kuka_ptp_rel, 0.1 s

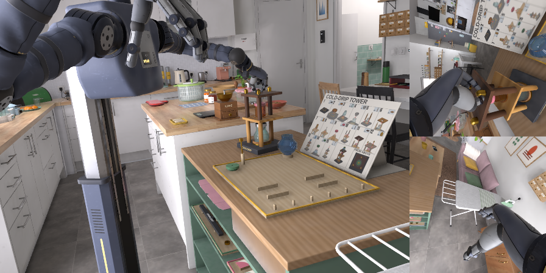R joints -18 69 60 116 81 -98 8, 374 -500 499, 0 0 -100, 100 0 0, 96, tips 15 -12 123, 21 106 124, 4 106 125, -13 107 122, -28 104 102. L joints 106 99 -123 116 29 -68 43, 400 600 308, -16 53 -83, -95 -32 -2, 5, tips 15 -34 123, 15 -63 125, 6 -45 62, -10 -42 56, -22 -42 51. Torso joints 875. Base. Camera 564 -992 496, -27 93 -24, 96 25 -9

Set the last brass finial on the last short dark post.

L: PTP_REL {A1 -0.11, A2 -0.09, A3 -0.14, A4 -0.08, A5 -0.14, A6 0.13, A7 0.24}
L: GRIP(0.0)
